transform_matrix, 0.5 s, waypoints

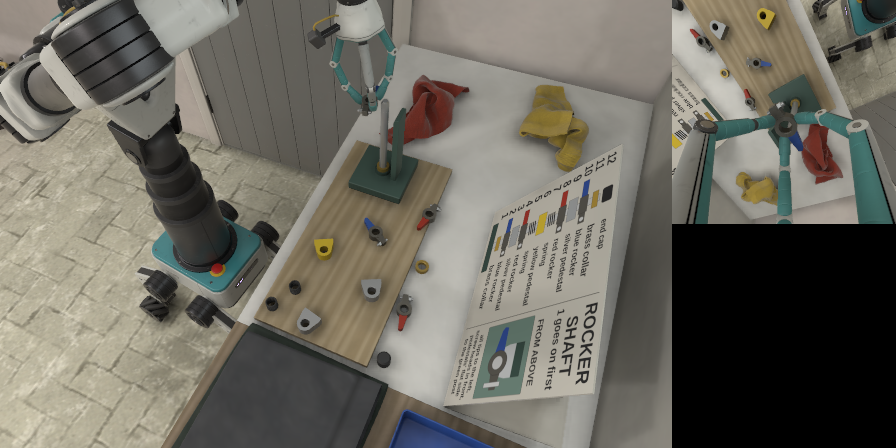R 487 166 268, 15 2 -99, -60 80 -7, 25, tips 0 -18 198, 20 10 200, -13 9 198. Camera 843 -463 937, -33 45 -83, 85 53 -5
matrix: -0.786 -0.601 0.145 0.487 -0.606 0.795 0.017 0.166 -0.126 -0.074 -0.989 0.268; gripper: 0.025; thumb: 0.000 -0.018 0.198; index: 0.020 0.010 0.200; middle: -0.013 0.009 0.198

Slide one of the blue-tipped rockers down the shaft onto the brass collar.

matrix: -0.787 -0.598 0.150 0.501 -0.603 0.798 0.018 0.204 -0.131 -0.076 -0.988 0.275; gripper: 0.010; thumb: 0.001 -0.011 0.196; index: 0.003 0.001 0.194; middle: -0.004 0.006 0.195
